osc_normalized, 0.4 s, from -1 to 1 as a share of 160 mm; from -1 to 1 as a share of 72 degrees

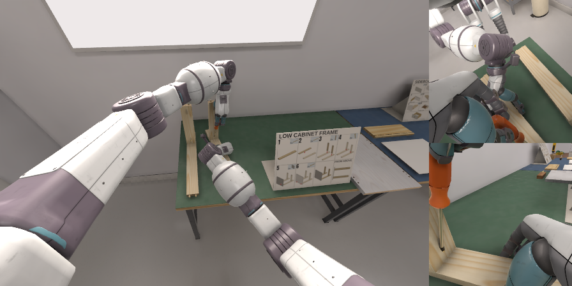R 751 -13 820, 50 21 -84, 38 -93 -1, 34, tips 22 20 153, 22 94 155, 9 55 79. L 804 4 1021, 29 8 -95, 94 16 30, 9, tips 30 -44 152, 35 -79 156, 8 -68 152. Base. Head 2 46. Camera 123 1 1538, 70 3 -72, 4 -100 0

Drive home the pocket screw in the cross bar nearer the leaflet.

[0.000, 0.000, 0.000, 0.000, 0.000, 0.000, 0.68, 0.000, 0.000, 0.000, 0.000, 0.000, 0.000, 0.000, 0.000, 0.000, -0.005, 0.006, 0.034, -0.079, -0.034, 0.247, 1.00, 0.019, 0.121, 0.051, 0.022, -0.094, 0.037, 0.002, -0.040, 0.022, 0.000, 0.000, 0.000, 0.000, 0.000]
